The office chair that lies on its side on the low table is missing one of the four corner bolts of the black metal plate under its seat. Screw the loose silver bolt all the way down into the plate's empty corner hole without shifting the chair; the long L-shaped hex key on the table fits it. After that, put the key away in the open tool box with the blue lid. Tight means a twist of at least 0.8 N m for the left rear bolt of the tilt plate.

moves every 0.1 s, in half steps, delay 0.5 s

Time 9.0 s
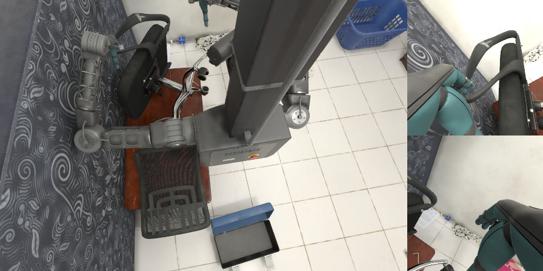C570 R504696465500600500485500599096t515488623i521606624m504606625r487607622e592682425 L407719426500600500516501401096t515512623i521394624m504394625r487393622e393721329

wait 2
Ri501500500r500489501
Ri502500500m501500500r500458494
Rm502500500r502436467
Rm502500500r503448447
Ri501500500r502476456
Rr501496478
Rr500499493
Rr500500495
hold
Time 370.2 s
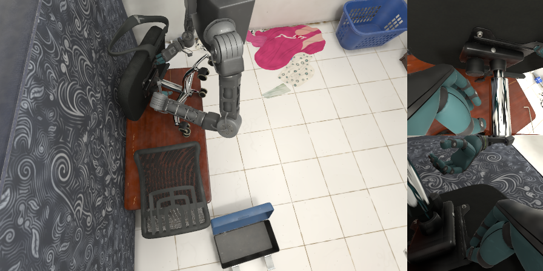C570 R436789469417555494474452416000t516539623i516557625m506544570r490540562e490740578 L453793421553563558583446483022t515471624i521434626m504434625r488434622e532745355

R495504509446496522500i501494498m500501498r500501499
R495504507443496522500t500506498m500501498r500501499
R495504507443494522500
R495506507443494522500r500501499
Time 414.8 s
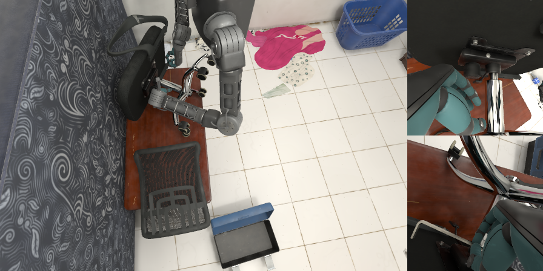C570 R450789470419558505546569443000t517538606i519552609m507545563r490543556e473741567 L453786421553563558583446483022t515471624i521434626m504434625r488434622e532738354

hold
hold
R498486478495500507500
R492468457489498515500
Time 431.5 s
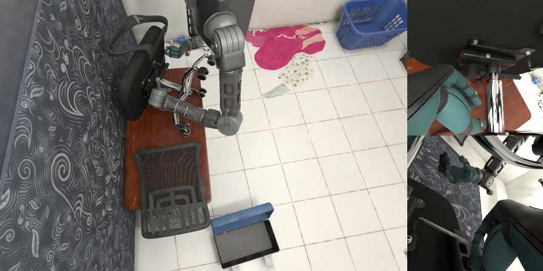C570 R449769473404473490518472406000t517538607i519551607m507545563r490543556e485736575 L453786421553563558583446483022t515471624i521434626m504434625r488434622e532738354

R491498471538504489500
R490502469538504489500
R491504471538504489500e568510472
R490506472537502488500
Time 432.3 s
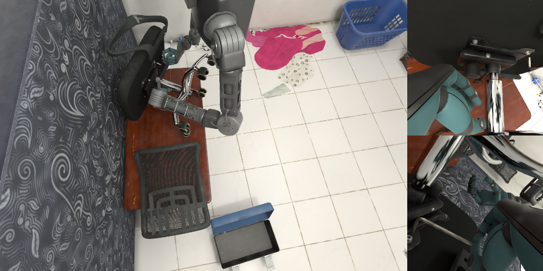C570 R445768460401495487512522403000t517538607i519551607m507545563r490543556e497734576 L453786421553563558583446483022t515471624i521434626m504434625r488434622e532738354

R494518474539500488500
R494520477541498489500
R492522478539498491500
R490522479539500491500
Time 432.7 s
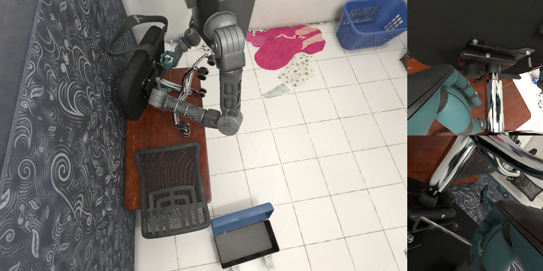C570 R444770455401507490512545412000t518538607i519550608m507545563r490543556e509738567 L453786421553563558583446483022t515471624i521434626m504434625r488434622e532738354

R492524481538500489500
R493524482538500489500
R494524487536500490500
R495516491525500492500
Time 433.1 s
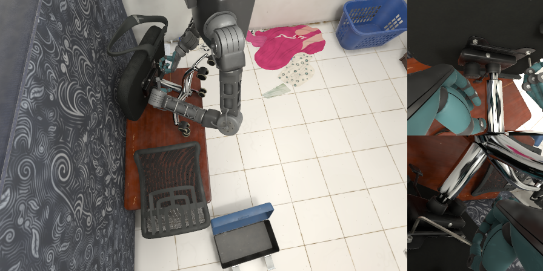C570 R442774450402516494516566427000t518538607i519550608m507545563r490543556e509744556 L453786421553563558583446483022t515471624i521434626m504434625r488434622e532738354

hold
hold
hold
hold
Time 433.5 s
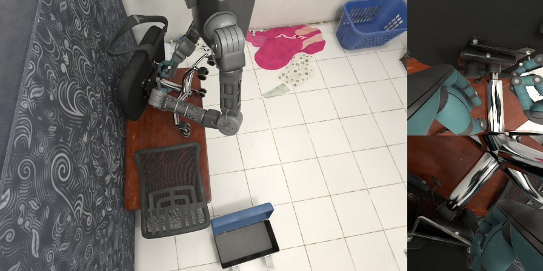C570 R440780446403525500521584450000t518538607i519550608m507545563r490543556e507750540 L453786421553563558583446483022t515471624i521434626m504434625r488434622e532738354

R496498501501498502500
R493498501
R491498502500496503500
R493498501
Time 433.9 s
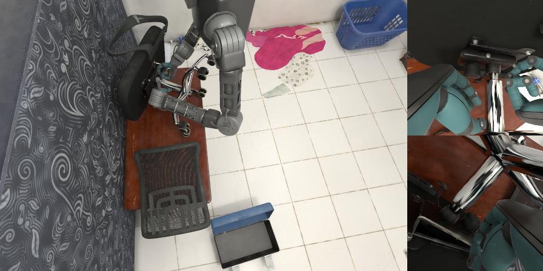C570 R440781446404526501523586454000t518538607i519550608m507545563r490543556e507751538 L453786421553563558583446483022t515471624i521434626m504434625r488434622e532738354

hold
R496500501e484504503
R497500503e482504507
R497500505498500501500
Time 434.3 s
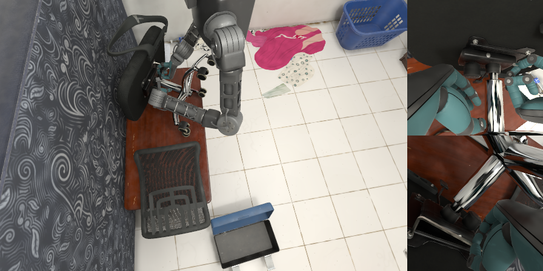C570 R439781446403526500523586454000t518538607i519550608m507545563r490543556e506751538 L453786421553563558583446483022t515471624i521434626m504434625r488434622e532738354

R500500506496500501500
R499498508493500501500
R495492509487504500500
R491486511482508500500
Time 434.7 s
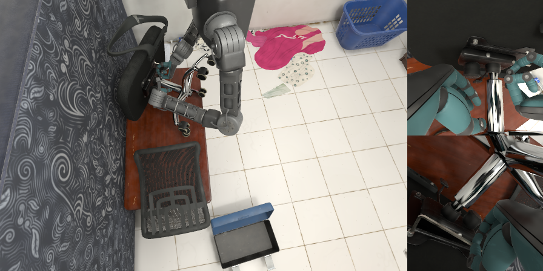C570 R438780446403525499523586454000t518538607i519551608m507545563r490543556e505751539 L453786421553563558582446483022t515471624i521434626m504434625r488434622e532738354

R495484512478506502500
R500486516477500506500
R505488519476498509500t503518488
R507486520475498511500
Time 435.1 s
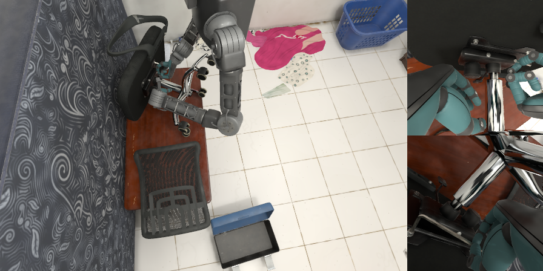C570 R438780446403524498522584450000t518538606i519551608m507545563r490543556e503751541 L453786421553563558583446483022t515471624i521434626m504434625r488434622e532738354

R505486522472498510500
R505488522471496512500
R506488523471496512500
R508490525472496510500
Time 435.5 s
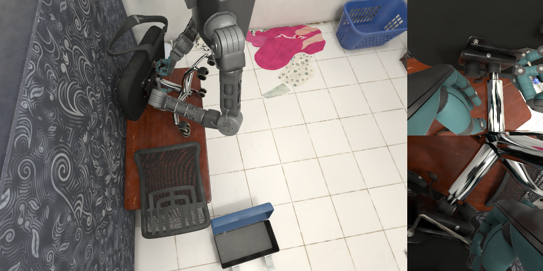C570 R438776448402522497519576437000t518538606i519551608m507545563r490543556e504750546 L453786421553563558583446483022t515471624i521434626m504434625r488434622e532738354

R505494519481498508500
hold
hold
hold
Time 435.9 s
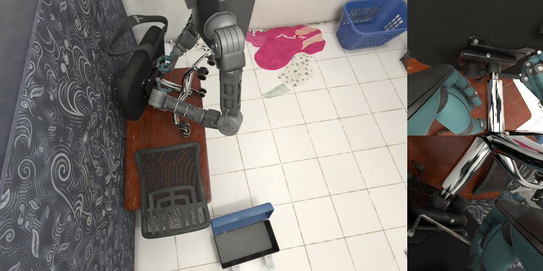C570 R439773451401514492515563424000t517538606i519551608m507545563r490543556e505745556 L453786421553563558583446483022t515471624i521434626m504434625r488434622e532738354

R498502504500498503500
R501500504498498504500
R503500510492496506500
R506498513488496510500
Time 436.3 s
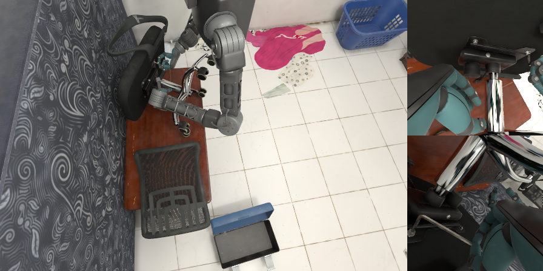C570 R440771453401509490513555417000t517538606i519551608m507545563r490543556e507741563 L453786421553563558582446483022t515471624i521434626m504434625r488434622e532738354

R507498515483496511500i503485490
R507498515482496510500
R504498515482498510500
R503496516482498510500
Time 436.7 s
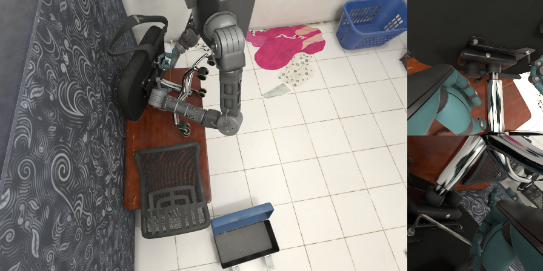C570 R441771454401507489513554417000t518538606i519551608m507545563r490543556e507741564 L453786421553563558583446483022t515471624i521434626m504434625r488434622e532738354

R503498516482498507500
R503498516482498507500
R503498516482498507500
R502498514481498508500
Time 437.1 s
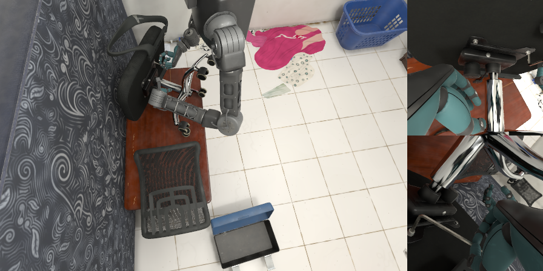C570 R442770456401498486512543411000t518538607i520551608m507545563r490543556e507737569 L453786421553563558583446483022t515471624i521434626m504434625r488434622e532738354

R503498513481498508500
R504498515481498508500
R506500513481498505500
R504498515481498505500
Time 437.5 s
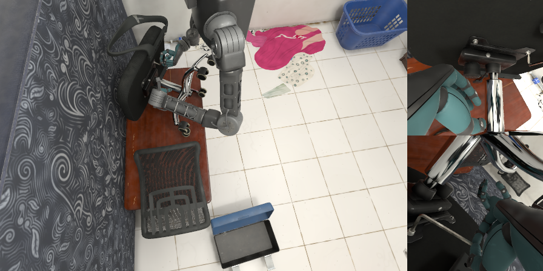C570 R444769459401491485511533406000t518538607i520551608m507545563r490543556e503735573 L453786421553563558583446483022t515471624i521434626m504434625r488434622e532738354

R504498515481498505500
R504498515481498505500
R502498514480498504500
R503498513481498503500
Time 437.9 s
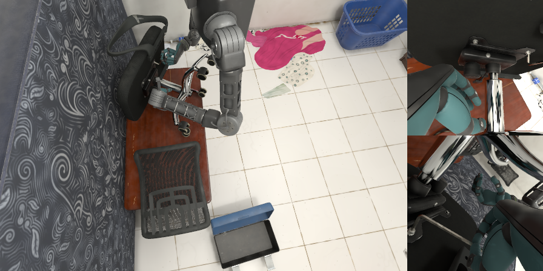C570 R444768462402485485511522403000t518538607i520551608m507545563r490543556e497735575 L453786421553563558583446483022t515471624i521434626m504434625r488434622e532738354

R502498509488498502500
hold
hold
hold
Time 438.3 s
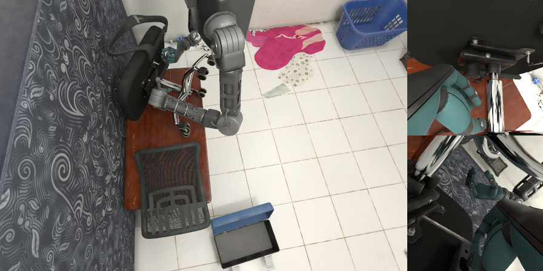C570 R445768465403480486512507401000t518538607i520551608m507545563r490543556e491734577 L453786421553563558583446483022t515471624i521434626m504434625r488434622e532738354

R498500507494500502500
R497500513487498500500
R497502518480498501500
R494502521477498501500
R495502522474496503500
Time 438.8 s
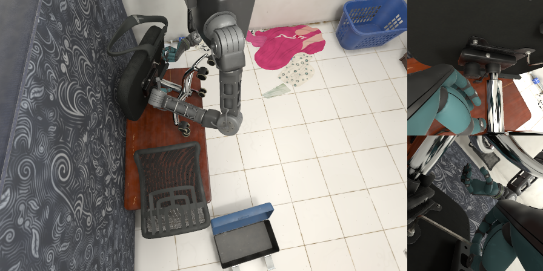C570 R445767466403478486513502401000t518538607i520551608m507545563r490543556e490734577 L453786421553563558583446483022t515471624i521434626m504434625r488434622e532738354

R495502525471494503500
R496506527471496506500
R498508525471498509500
R498510523472498510500
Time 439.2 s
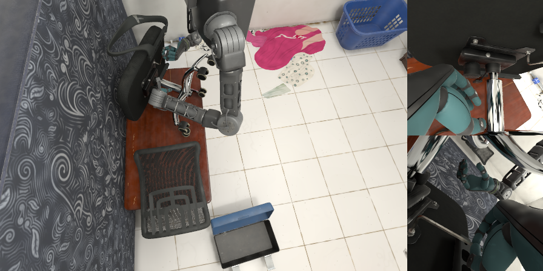C570 R446767469404476488515492401000t518538607i520551608m507545563r490543556e488734578 L453786421553563558583446483022t515471624i521434626m504434625r488434622e532738354

R498510520474498509500
R496506514482500507500
hold
R493500504
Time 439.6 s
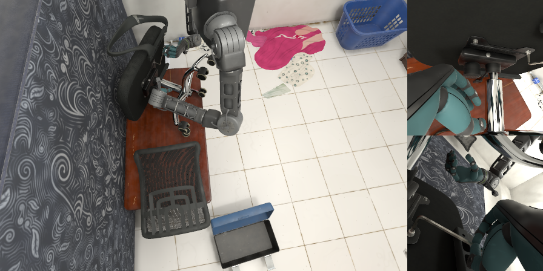C570 R446768474405471489519474405000t518538607i520551608m507545563r490543556e485734577 L453786421553563558582446483022t515471624i521434626m504434625r488434622e532738354

hold
R494500502
R497502500503502503500
R499502498502504506500
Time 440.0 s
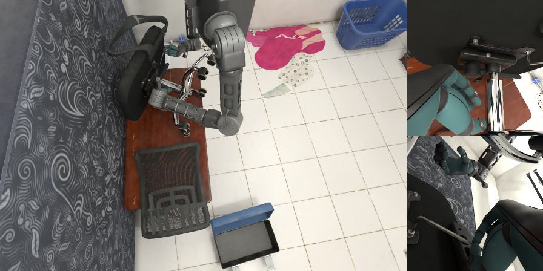C570 R447770477407465493522460411000t518538607i520551608m507545563r490543556e484737573 L453786421553563558582446483022t515471624i521434626m504434625r488434622e532738354

R499500498
R497500500
R497500503501502502500
hold
hold
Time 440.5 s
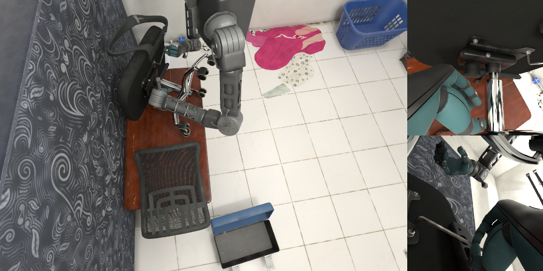C570 R448770477407464493522461410000t518538607i520551608m507545563r490543556e484738573 L453786421553563558582446483022t515471624i521434626m504434625r488434622e532738354

R496502508493500501500
R497506513487498503500
R497508515481496505500t503518487i503486491
R497508515481498505500
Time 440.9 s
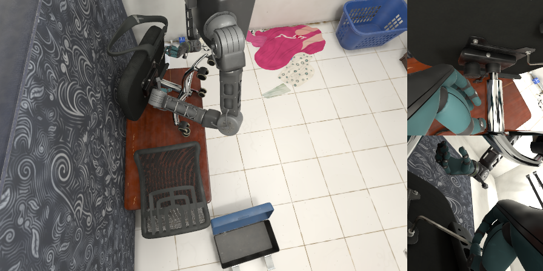C570 R448770477408462494521462410000t518538607i520551608m507545563r490543556e485738572 L453786421553563558583446483022t515471624i521434626m504434625r488434622e532738354

R497508515480498504500
R497510515481498505500
R497510515481498505500
R496508514483498504500
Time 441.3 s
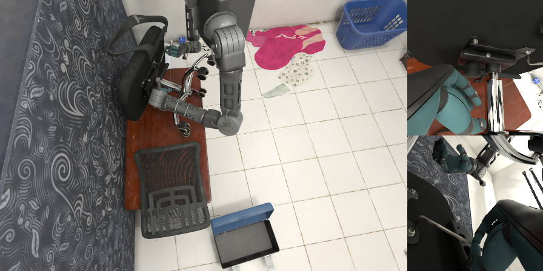C570 R448771478408461496523457413000t518538607i520551608m507545563r490543556e485739571 L453786421553563558582446483022t515471624i521434626m504434625r488434622e532738354

R495504509488498502500
hold
hold
R495500504
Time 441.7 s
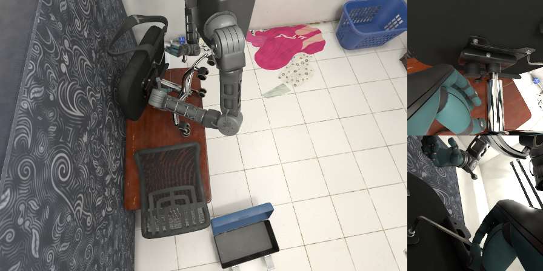C570 R449773481410457499527446420000t518538607i519551608m507545563r490543556e484742567 L453786421553563557582446483022t515471624i521434626m504434625r488434622e532738354

R495500504498502501500
R495504509493500504500
R493508514485496504500
R494510515483494504500
R494510515481496503500
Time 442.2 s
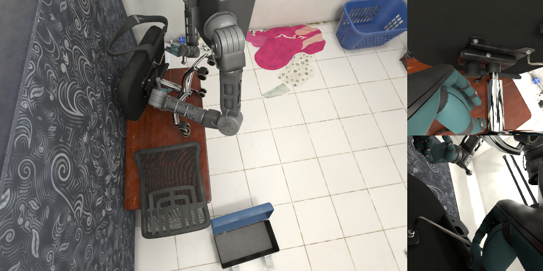C570 R449773482410456500529441424000t518538607i519551608m507545563r490543556e484744564 L453786421553563558583446483022t515471624i521434626m504434625r488434622e532738354

R493510516481496503500
R493512514481496505500
R493514514481498505500e506514469
R493512514481498505500e517514470
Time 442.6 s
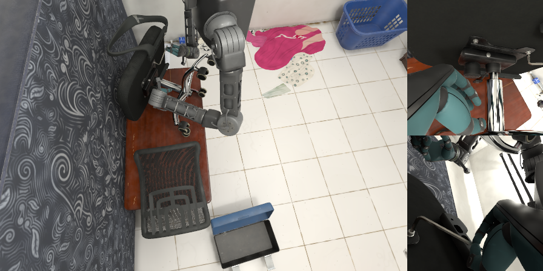C570 R449774483411455501531438428000t518538607i519551608m507545563r490543556e483745563 L453786421553563558582446483022t515471624i521434626m504434625r488434622e532738354

R493508511e516508482
hold
hold
hold
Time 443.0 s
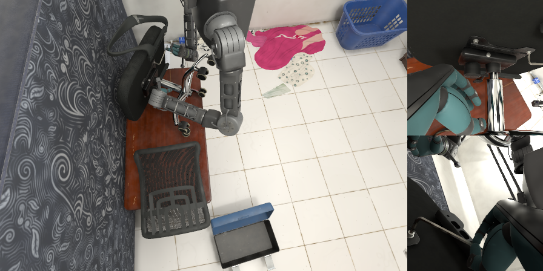C570 R449777485412453504535430438000t518538607i519551608m507545563r490543556e483747558 L453786421553563557582446483022t515471624i521434626m504434625r488434622e532738354

R498498501
R503498497502500499500
R505498496504500499500
R506496498507500496500
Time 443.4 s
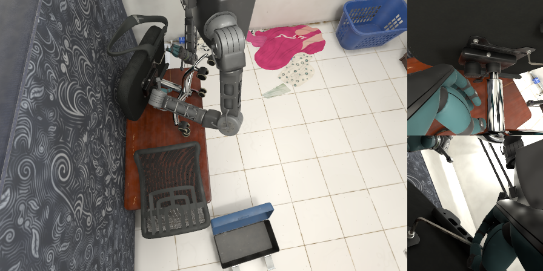C570 R449778486413451507538426445000t518538607i519551608m507545563r490543556e485749553 L453786421553563557582446483022t515471624i521434626m504434625r488434622e532738354

R506492498510500497500
R507490496515500496500
R506484492522502492500t504519485
R507478489531504487500
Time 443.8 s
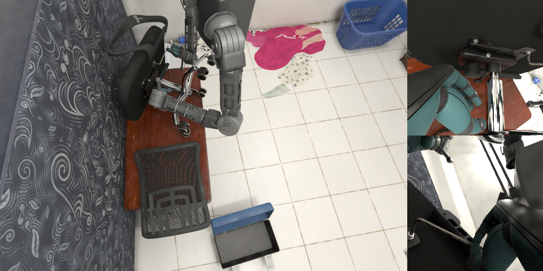C570 R449778486413451506537426444000t517538607i519551608m507545563r490543556e486749553 L453786421553563558583446483022t515471624i521434626m504434625r488434622e532738354

R503476485537504488500
R499478480537504488500
R496480477535504489500
R498480476534504487500
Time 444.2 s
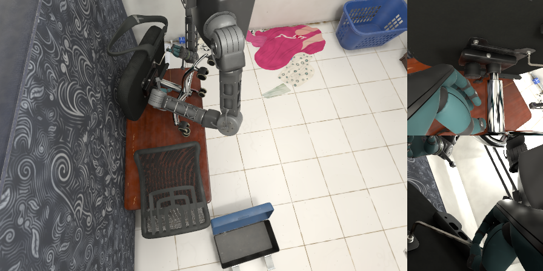C570 R450777484412452504536429440000t517538607i519551608m507545563r490543556e486748556 L453786421553563558583446483022t515471624i521434626m504434625r488434622e532738354

R496480477534504487500
R494482477535504486500
R492484475535504489500
R493486472535506489500
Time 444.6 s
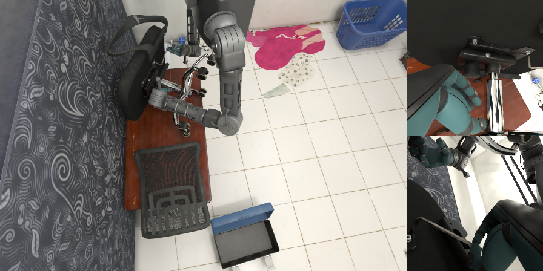C570 R450773481408460497528442424000t518538607i519551608m507545563r490543556e487742567 L453786422553563558583446483022t515471624i521434626m504434625r488434622e532738354

R493488472535506489500
R493490472534506487500
R493492472534506487500
R491492471535506489500
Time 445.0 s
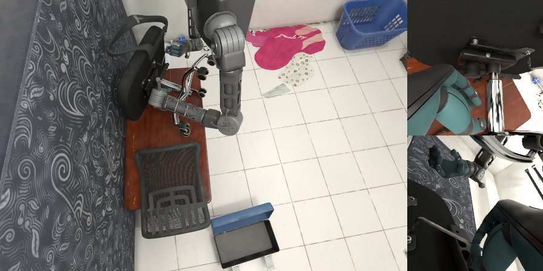C570 R449770476405470491521460411000t518538607i519551608m507545563r490543556e488737574 L453786421553563558583446483022t515471624i521434626m504434625r488434622e532738354

R493496470535504489500e545498494
R493498470535504489500
R491500471535504489500
R491502471535504489500
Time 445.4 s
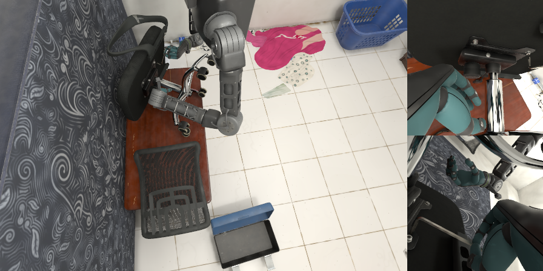C570 R448768470403480490514482403000t518538607i519551608m507545563r490543556e491734577 L453786421553563558583446483022t515471624i521434626m504434625r488434622e532738354

R490504472535504489500
R491506474535502489500
R491506474535502489500
R491508474536502490500
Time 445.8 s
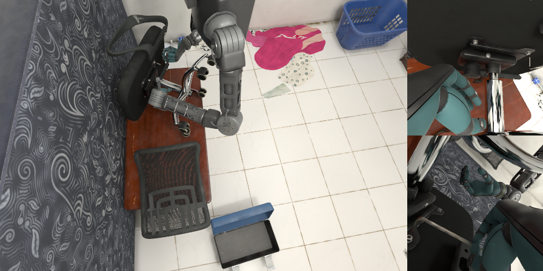C570 R446767464401490490510505401000t518538607i519551608m507545563r490543556e500733576 L453786421553563558583446483022t515471624i521434626m504434625r488434622e532738354

R494512474536502493500
R495514473536500493500
R495518475536500493500
R495520478538498492500
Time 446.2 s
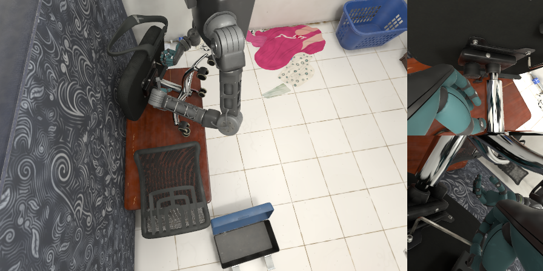C570 R444768458400501492508528404000t518538607i519551608m507545563r490543556e515734568 L453786421553563558583446483022t515471624i521434626m504434625r488434622e532738354

R496522480539498494500
R495520478539498494500e478530455
R496520480536498493500e464532460
R496522483535496492500e453534466
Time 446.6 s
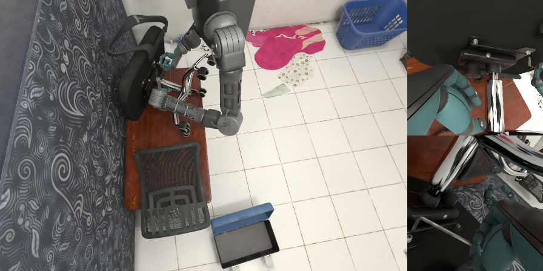C570 R443771453400508494509550414000t518538607i519551608m507545563r490543556e524737556 L453786421553563558583446483022t515471624i521434626m504434625r488434622e532738354

R494524487535496492500e450532466
R495524488535496492500e452528465
R498514491522498495500e468516474
R499506496509500498500
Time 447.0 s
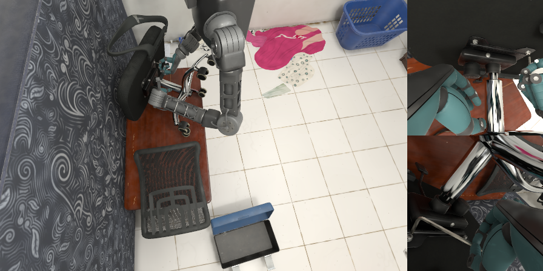C570 R442775449401514496512571430000t518538607i519551608m507545563r490543556e521743547 L453786421553563558583446483022t515471624i521434626m504434625r488434622e532738354

hold
R500500503
hold
hold
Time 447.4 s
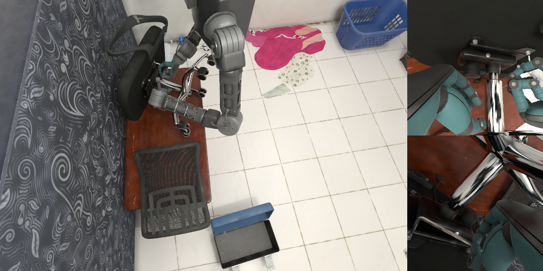C570 R441780446402519498518585450000t518538607i519551608m507545563r490543556e511749540 L453786421553563558583446483022t515471624i521434626m504434625r488434622e532738354

hold
R498500501
hold
Ri503487492
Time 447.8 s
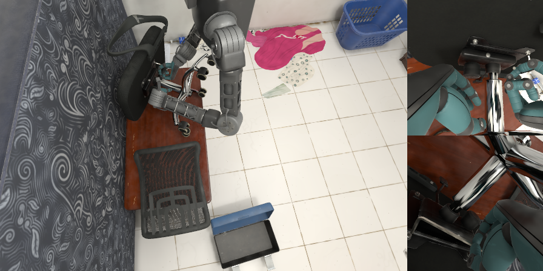C570 R441781445402520499519587454000t518538607i519551608m507545563r490543556e510750539 L453786421553563558583446483022t515471624i521434626m504434625r488434622e532738354

hold
hold
R498498501502496490500e477506506
R495498504504492483500e458508512
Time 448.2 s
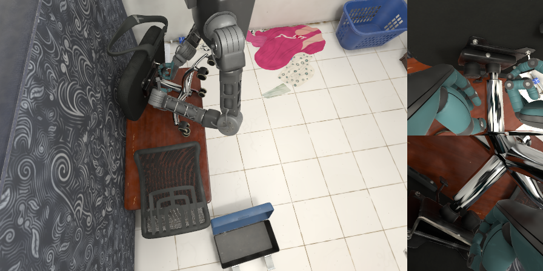C570 R440781446402520499519587454000t518538607i519551608m507545563r490543556e510750539 L453786421553563558583446483022t515471624i521434626m504434625r488434622e532738354

R491496505503492487500
R493498504
R498500501
R501502502
R497500503499502498500
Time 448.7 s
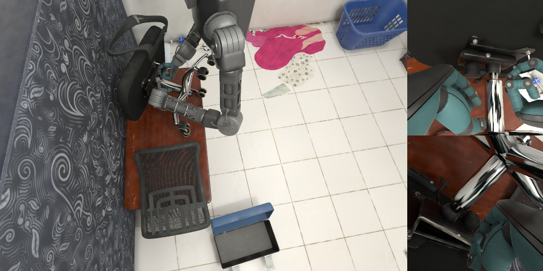C570 R440781446403524497523586455000t518538607i519551608m507545563r490543556e506751540 L453786421553563558582446483022t515471624i521434626m504434625r488434622e532738354

R495498504497504500500
R494496505493506498500
R495492507489506499500
R494488508484506500500e517494511
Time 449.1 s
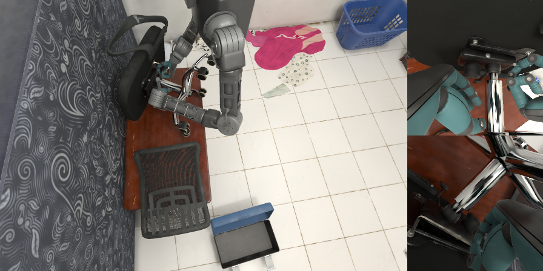C570 R439781446404528495527586456000t518538607i519551608m507545563r490543556e504751541 L453786421553563558583446483022t515471624i521434626m504434625r488434622e532738354

R493486511480508501500e521490516
R495484512477506501500e516488526
R497482515474504503500e508486538
R500482516473502505500
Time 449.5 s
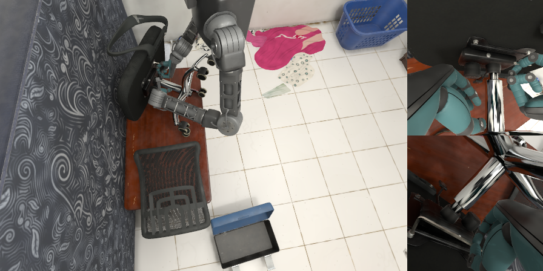C570 R439780446404529497527584453000t517538607i519551608m507545563r490543556e504751541 L453786421553563558583446483022t515471624i521434626m504434625r488434622e532738354

R503484519472502507500
R504486520471500509500
R507488520472498510500
R505488522472498510500
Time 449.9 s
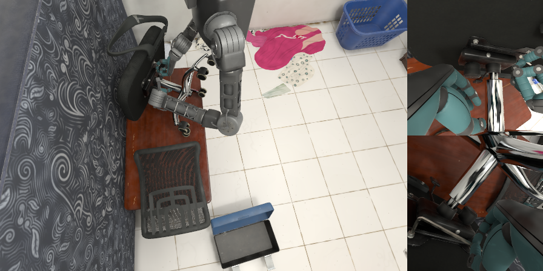C570 R438777448404528497524577441000t518538607i519551608m507545563r490543556e507749544 L453786421553563558583446483022t515471624i521434626m504434625r488434622e532738354

R507490520475498511500
R504494515484498506500
hold
R500500503498500501500
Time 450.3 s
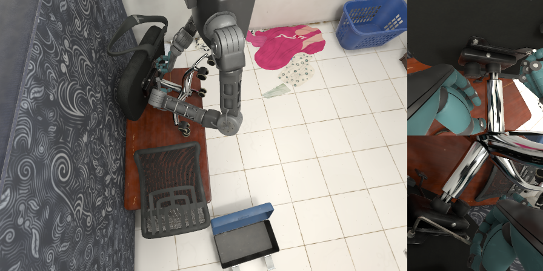C570 R438774450403523493521565427000t517538607i519551608m507545563r490543556e509745554 L453786421553563558583446483022t515471624i521434626m504434625r488434622e532738354

hold
hold
R502496512487498506500
R505492522473498512500
